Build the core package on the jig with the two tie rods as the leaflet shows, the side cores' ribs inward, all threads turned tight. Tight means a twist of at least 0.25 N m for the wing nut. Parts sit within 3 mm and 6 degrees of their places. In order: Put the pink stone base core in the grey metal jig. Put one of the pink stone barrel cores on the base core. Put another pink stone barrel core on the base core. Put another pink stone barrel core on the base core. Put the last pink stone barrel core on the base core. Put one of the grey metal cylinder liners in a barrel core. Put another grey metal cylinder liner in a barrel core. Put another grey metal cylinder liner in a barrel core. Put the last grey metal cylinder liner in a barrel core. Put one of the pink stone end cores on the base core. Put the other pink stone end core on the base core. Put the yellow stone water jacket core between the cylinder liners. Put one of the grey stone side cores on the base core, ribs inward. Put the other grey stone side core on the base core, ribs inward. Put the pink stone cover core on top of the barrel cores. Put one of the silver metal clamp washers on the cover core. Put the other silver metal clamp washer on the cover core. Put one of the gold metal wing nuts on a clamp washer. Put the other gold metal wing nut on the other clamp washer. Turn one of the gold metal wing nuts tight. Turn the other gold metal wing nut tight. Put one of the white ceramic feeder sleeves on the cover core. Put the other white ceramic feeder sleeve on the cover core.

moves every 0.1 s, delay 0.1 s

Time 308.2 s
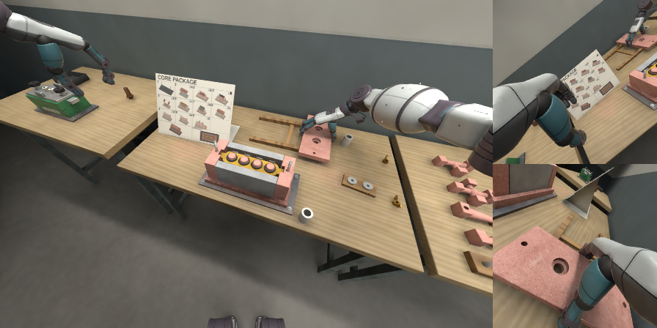C551 R593646414500600500406500535119t521480648i530640648m506638650e633555305 L386559374500600500450500413069t521487653i529397655m506397655e334524248 E500551

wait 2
R498500501
R496501502
R491501503e495496505
R486501505
R480501506
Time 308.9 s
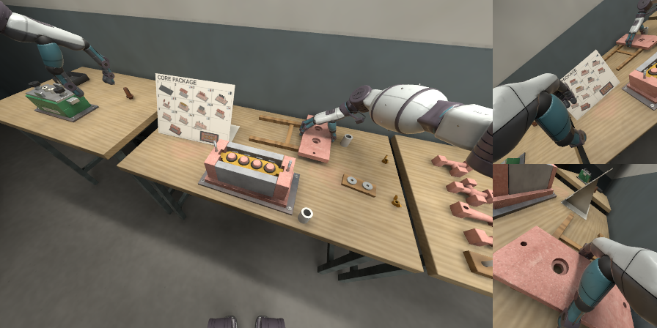C551 R592647415499600500407499536119t522481648i530637649m506636651e632555305 L386559374500600500450500413069t521487653i529397655m506397655e333524248 E500551

R478501507i499484505
R479501506
R483501505
R487500504
R490500503
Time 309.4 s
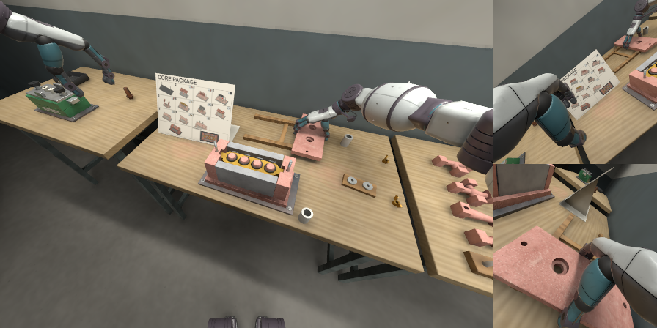C551 R584647417500600500407500536119t522481649i530637648m506636651e629555308 L386559374500600500450500413069t521487653i529397655m506397655e333524248 E500551

hold
hold
hold
R496492501
R494483500500501499500e504486499
R488470495500505500500e513475493
